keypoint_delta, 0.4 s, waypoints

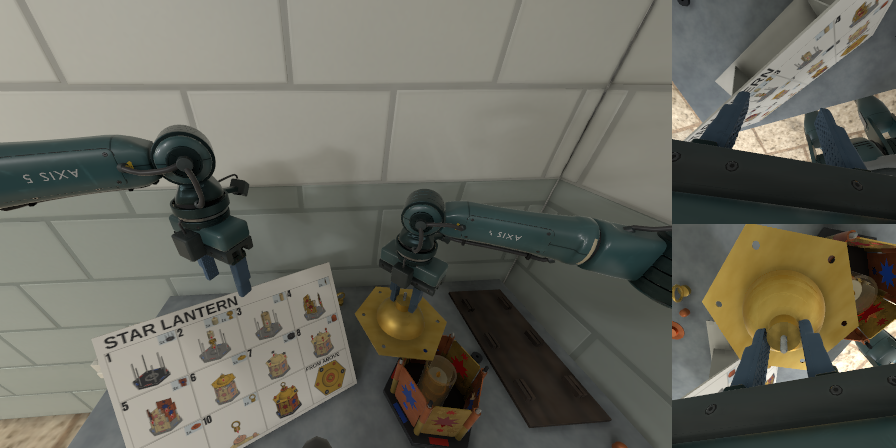R 141 389 326, 1 100 0, 72 0 -69, 31. L -183 286 283, -1 100 0, 89 1 -46, 68. Base. Camera 619, 0 53 85, 100 0 0

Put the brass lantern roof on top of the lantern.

R549500436505499493491500506 L500500500 B500500500
